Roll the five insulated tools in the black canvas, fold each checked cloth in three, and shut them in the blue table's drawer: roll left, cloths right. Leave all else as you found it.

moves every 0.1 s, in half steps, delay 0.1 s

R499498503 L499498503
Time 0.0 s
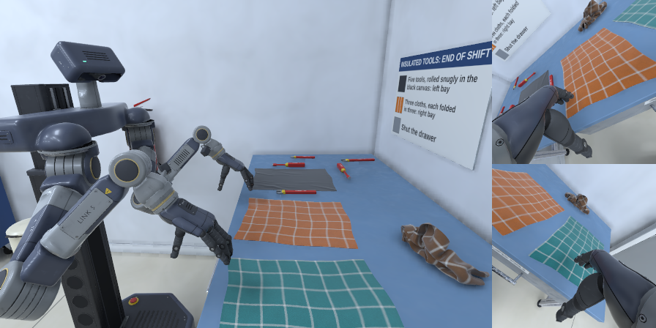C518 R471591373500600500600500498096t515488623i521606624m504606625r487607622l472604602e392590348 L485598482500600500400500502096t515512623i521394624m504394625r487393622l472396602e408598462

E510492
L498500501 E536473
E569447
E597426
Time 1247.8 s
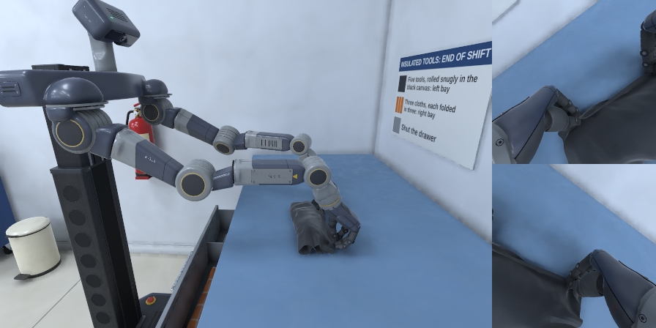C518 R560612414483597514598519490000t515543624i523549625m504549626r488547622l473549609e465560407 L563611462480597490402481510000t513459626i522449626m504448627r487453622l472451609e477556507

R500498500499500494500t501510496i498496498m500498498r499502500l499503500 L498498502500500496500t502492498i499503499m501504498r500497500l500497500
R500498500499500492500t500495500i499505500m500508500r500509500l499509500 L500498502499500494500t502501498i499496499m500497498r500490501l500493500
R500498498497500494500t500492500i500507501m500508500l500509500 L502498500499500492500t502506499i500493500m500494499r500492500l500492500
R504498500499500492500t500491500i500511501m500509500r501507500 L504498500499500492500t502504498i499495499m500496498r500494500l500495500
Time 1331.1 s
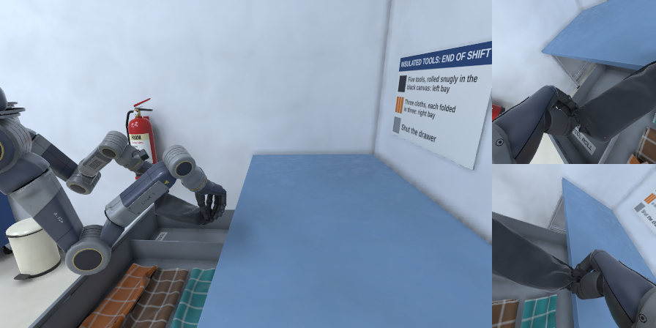C518 R466599433496600503555500583000t514539625i522550626m505549625r487547622l472549610e401595386 L420595465510599494445500417000t519456622i522442626m505453626r488453621l473451610e341584481

B499499503
hold
B499499502
hold
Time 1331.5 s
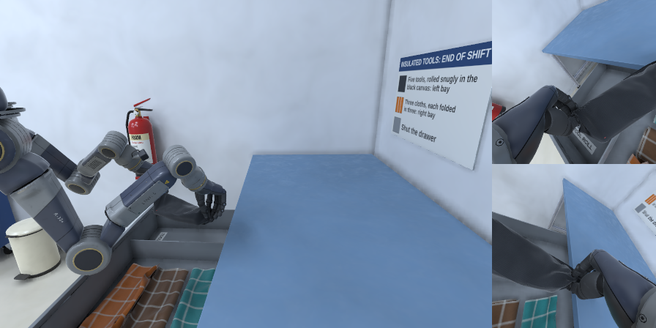C518 R466599434496600503555500584000t514539625i522550626m505549625r487547622l472549610e401595386 L419595465510599494445500416000t519456622i522442626m505453626r488453621l473451610e341584480

hold
B500499502
B499498505
hold
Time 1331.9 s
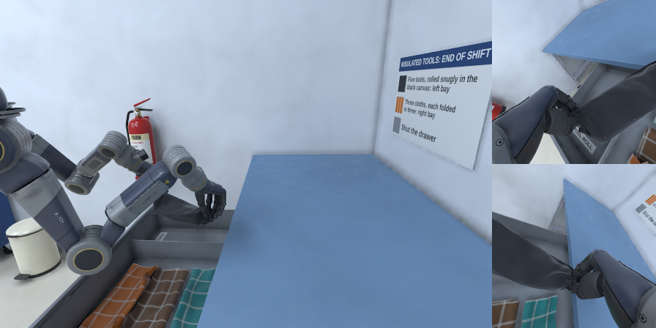C518 R466599434496600503554500584000t514539625i522550626m505549625r487547622l472549610e401595386 L419595465510599494446500416000t519456622i522442626m505453626r488453621l473451610e341584480

hold
B500499501
hold
B499499502
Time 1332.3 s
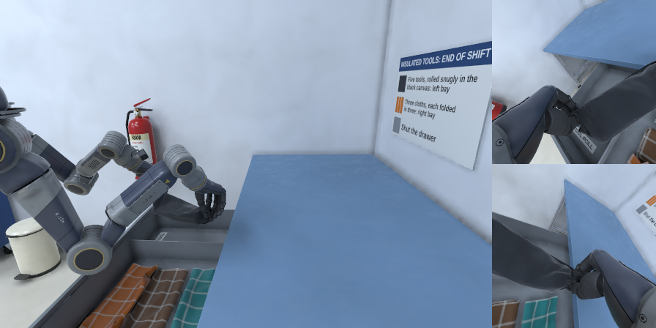C518 R466599435496600503554500584000t514539625i522550626m505549625r487547622l472549610e401595386 L418595465510599494446500416000t519456622i522442626m505453626r488453621l473451610e340584480

B499499503
B499498504
B499498504
B498498504
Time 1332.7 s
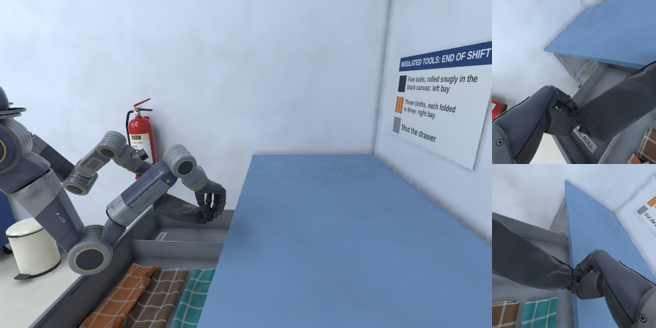C518 R466599435496600503553500585000t514539625i522550626m505549625r487547622l472549610e402595386 L418595465510599494447500415000t519456622i522442626m505453626r488453621l473451610e340584479

B498498505
B498497506
B498497506
B498497506
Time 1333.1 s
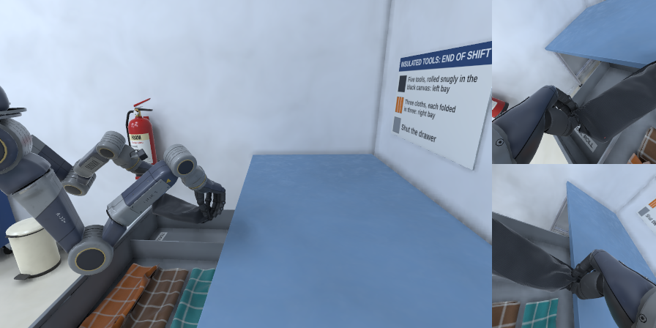C518 R465599436496600503552500586000t514539625i522550626m505549625r487547622l472549610e402595386 L417595465510599494448500414000t519456622i522442626m505453626r488453621l473451610e338584478

B498497507
B498497508
B498496508
B498496508
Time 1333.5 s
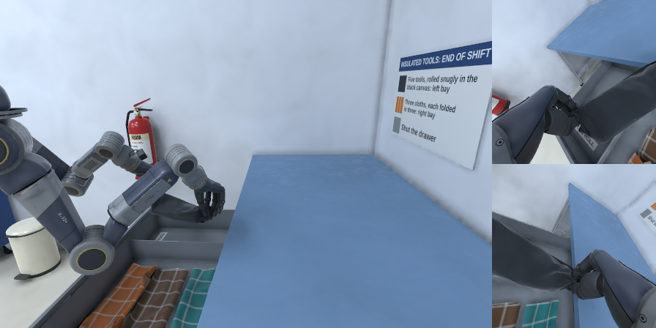C518 R465599438495600503550500587000t514539625i522550626m505549625r487547622l472549610e402595386 L416595466510599494450500413000t519456622i522442626m505453626r488453621l473451610e337584477

B498496508
B497496508
B497496508
B497496509
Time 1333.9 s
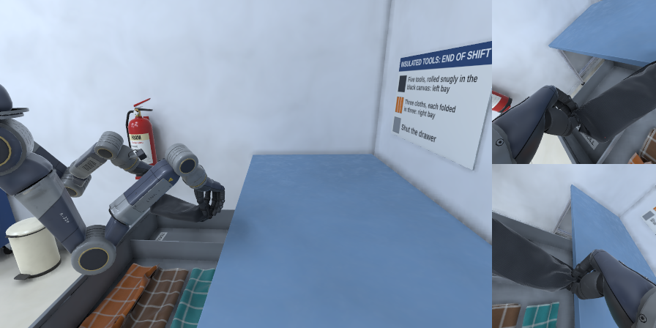C518 R464599439495600503548500588000t514539625i522550626m505549625r487547622l472549610e403595386 L415595466511599495452500412000t519456622i522442626m505453626r488453621l473451610e335584475

B498496509
B498496509
B497496509
B497496509
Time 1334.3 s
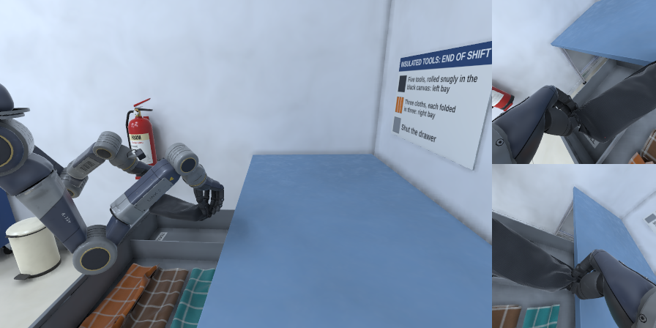C518 R463599441495600503545500589000t514539625i522550626m505549625r487547622l472549610e404595386 L413595466511599495455500411000t519456622i522442626m505453626r488453621l473451610e334584473

B497496508
B498496508
B498496508
B498496508
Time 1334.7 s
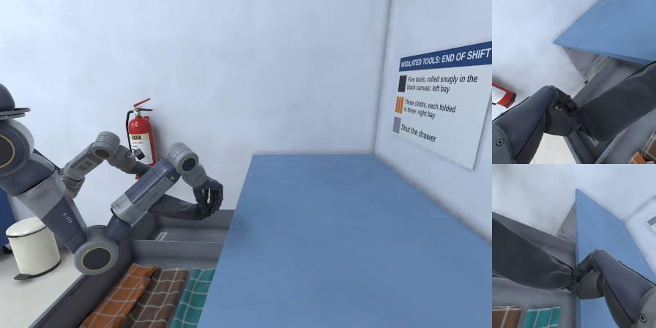C518 R463599442495600503543500590000t514539625i522550626m505549625r487547622l472549610e404595386 L412595466511599495457500410000t519456622i522442626m505453626r488453621l473451610e332584471

B497497508
B498497507
B498497506
B498497506
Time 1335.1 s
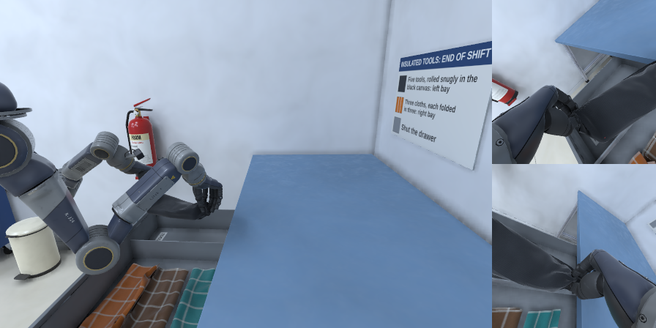C518 R462599444495600503541500591000t514539625i522550626m505549625r487547622l472549610e405595386 L410595467511599495459500409000t519456622i522442626m505453626r488453621l473451610e331584470

B498497506
B499497506
B499498505
B499498504
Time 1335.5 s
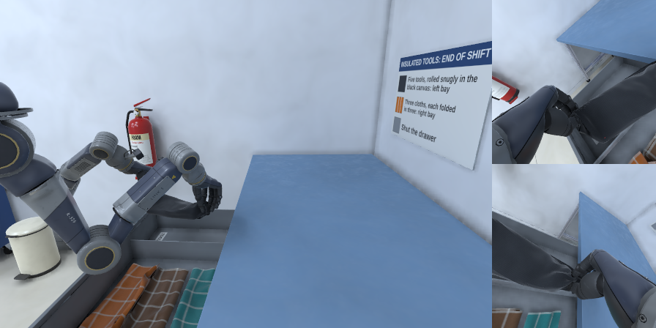C518 R461599445495600503539500592000t514539625i522550626m505549625r487547622l472549610e406595386 L409595467511599496461500408000t519456622i522442626m505453626r488453621l473451610e330584468

B499498503
B499499503
B499499503
hold
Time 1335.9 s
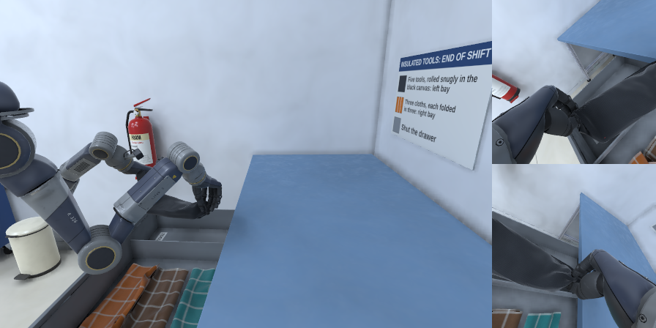C518 R461599445495600503538500592000t514539625i522550626m505549625r487547622l472549610e406595386 L409595467511599496462500408000t519456622i522442626m505453626r488453621l473451610e329584467

hold
hold
hold
L497498500
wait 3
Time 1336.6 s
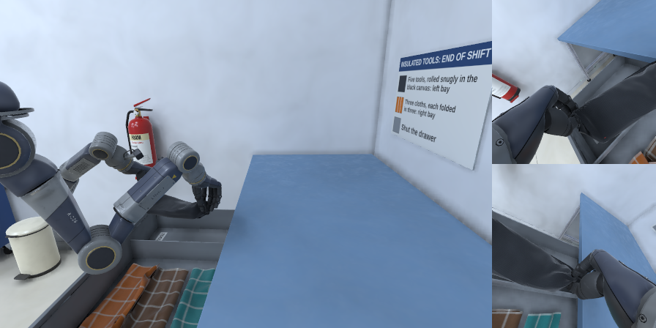C518 R461599446495600502538500593000t514539625i522550626m505549625r487547622l472549610e406595386 L409595467511599496462500407000t519456622i522442626m505453626r488453621l473451610e329584467

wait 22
R497498500
R498500501500498500500 L496498498500498500500
R498502504 L496502498
R500504510499496498500 L497506500500496500500
R501508514500492497500 L496508501500492500500
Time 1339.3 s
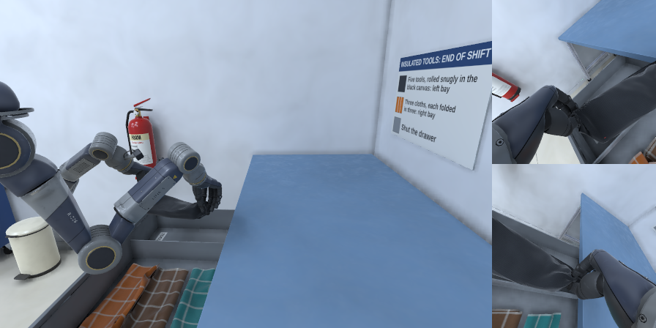C518 R461600446495600502537500593000t514539625i522550626m505549625r487547622l472549610e406595386 L409596467511599496463500407000t519456622i522442626m505453626r488453621l473451610e329584467

R502510516500490497500 L496512501500490500500
R500512517499490498500 L496514501500490500500
R500514517499490498500 L497516500500490500500
R503516518500488497500 L497516500500488500500
